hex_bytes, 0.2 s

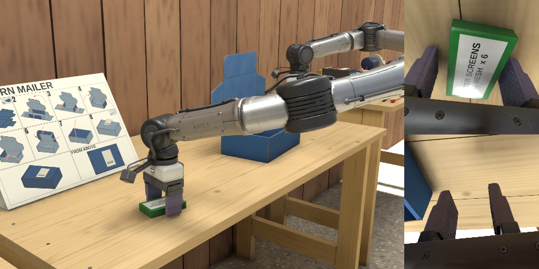R 347 327 1639, 0 100 0, 55 0 83, 40. L -90 435 980, 0 100 0, -59 0 81, 75. Camera 451, 0 26 96, 100 0 0

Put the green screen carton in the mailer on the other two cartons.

80080080080080080092C8008008008008008003BE
